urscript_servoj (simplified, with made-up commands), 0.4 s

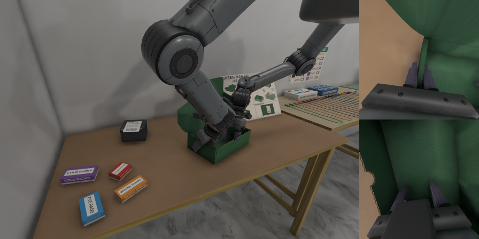R joints 25 14 -75 79 -47 -44 28, 295 52 18, 0 27 -96, 100 0 0, 56. L joints 29 48 -103 101 22 -56 -100, 336 227 34, 53 6 -85, 2 -100 -6, 15. Torso joints 619. Base. Camera -126 684 461, 72 -56 -41, -62 -78 -1
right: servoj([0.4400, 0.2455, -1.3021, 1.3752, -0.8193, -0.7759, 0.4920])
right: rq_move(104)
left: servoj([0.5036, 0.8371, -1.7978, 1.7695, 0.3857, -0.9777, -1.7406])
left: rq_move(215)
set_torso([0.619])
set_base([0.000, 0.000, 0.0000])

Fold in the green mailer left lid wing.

right: servoj([0.4327, 0.2546, -1.3155, 1.3697, -0.7989, -0.7750, 0.4801])
left: servoj([0.5103, 0.7895, -1.8824, 1.7134, 0.5400, -0.9735, -1.8218])
left: rq_move(174)
set_torso([0.618])
set_base([0.000, 0.000, 0.0001])
